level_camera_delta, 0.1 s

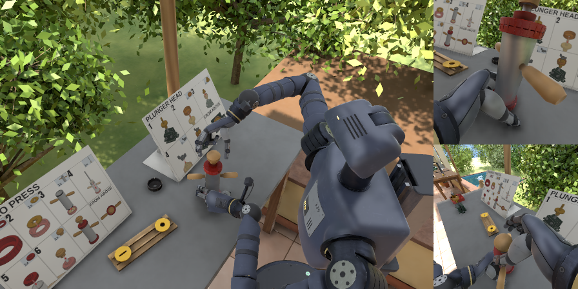R 14 808 774, -7 77 -63, -100 -4 5, 72, tips 15 3 125, 23 90 126, 6 90 126, -10 41 66, -22 39 60. L 21 1016 773, -12 63 77, 98 18 0, 96, tips 16 10 123, 24 -105 125, 6 -99 125, -10 -40 66, -22 -39 59. Base. Camera 1858, 2 70 71, 100 -3 0

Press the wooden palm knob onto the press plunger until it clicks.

R499500500500500500501t500500500i500500500m500500500r500500501l500500499 L498504500499500502485t491491501i501500500m500500500r500500500l500500500 B500500500
